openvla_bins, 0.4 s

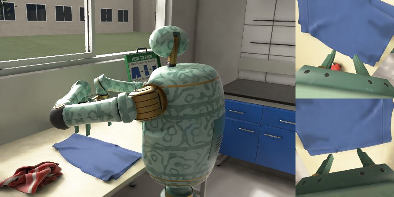R -237 124 1525, -2 96 26, -89 -14 43, 74. L -315 159 1383, -3 96 27, 89 15 -43, 56. Base. Camera 684, 3 -96 -27

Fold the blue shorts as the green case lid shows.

128 155 136 128 128 128 166 128 155 136 128 128 128 129 128 128 128
